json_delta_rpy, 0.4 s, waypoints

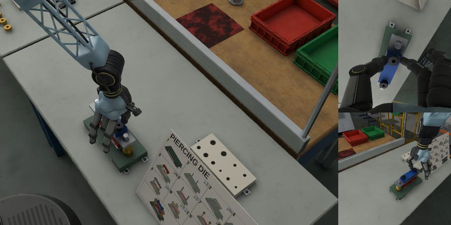R 565 -62 1020, 0 -1 -100, -88 -47 0, 30, tips 0 -29 176, 30 94 176, 0 24 177, -30 95 176. Base. Camera 389 -820 2118, 26 54 -80, 90 -43 0

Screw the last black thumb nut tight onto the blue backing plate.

{"arm": {"position": {"x": 0.8, "y": 1.2, "z": 1.0}, "rotation": {"roll": 0.5, "pitch": 0.1, "yaw": 48.5}, "thumb": {"thumb_x": 0.0, "thumb_y": 1.0, "thumb_z": -1.0}, "index": {"index_x": 0.0, "index_y": -0.3, "index_z": 0.1}, "middle": {"middle_x": 0.0, "middle_y": 0.6, "middle_z": 0.0}, "ring": {"ring_x": 0.0, "ring_y": -0.4, "ring_z": 0.2}}, "base": {"forward": -0.2, "left": 0.0, "turn_left": 0.0}}
